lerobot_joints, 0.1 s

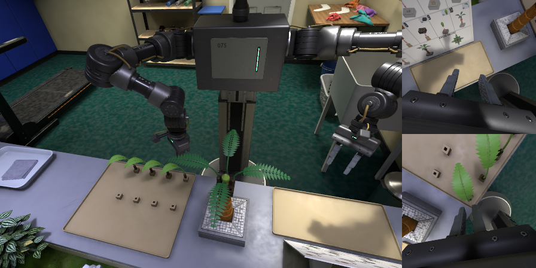R joints 103 25 -126 128 -61 -11 -123, 405 -214 163, 5 -5 -100, -76 -65 0, 14. L joints 117 67 -122 126 -55 -3 -72, 473 345 273, 32 -27 -91, -64 -77 0, 43. Torso joints 777. Base. Camera 993 24 845, -73 -17 -66, -17 98 -7
{"right_j1.pos": 103.0, "right_j2.pos": 24.7, "right_j3.pos": -126.5, "right_j4.pos": 128.2, "right_j5.pos": -61.1, "right_j6.pos": -10.9, "right_j7.pos": -122.9, "right_grip.pos": 13, "left_j1.pos": 116.9, "left_j2.pos": 66.9, "left_j3.pos": -121.5, "left_j4.pos": 126.4, "left_j5.pos": -54.7, "left_j6.pos": -3.2, "left_j7.pos": -72.3, "left_grip.pos": 39, "t1.pos": 776.6, "forward.pos": 0.0, "left.pos": 0.0, "turn_left.pos": 0.0}

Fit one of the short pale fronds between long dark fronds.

{"right_j1.pos": 102.0, "right_j2.pos": 24.4, "right_j3.pos": -126.7, "right_j4.pos": 127.5, "right_j5.pos": -60.9, "right_j6.pos": -11.7, "right_j7.pos": -123.2, "right_grip.pos": 17, "left_j1.pos": 116.9, "left_j2.pos": 66.9, "left_j3.pos": -121.5, "left_j4.pos": 126.4, "left_j5.pos": -54.7, "left_j6.pos": -3.2, "left_j7.pos": -72.3, "left_grip.pos": 39, "t1.pos": 776.5, "forward.pos": 0.0, "left.pos": 0.0, "turn_left.pos": 0.0}
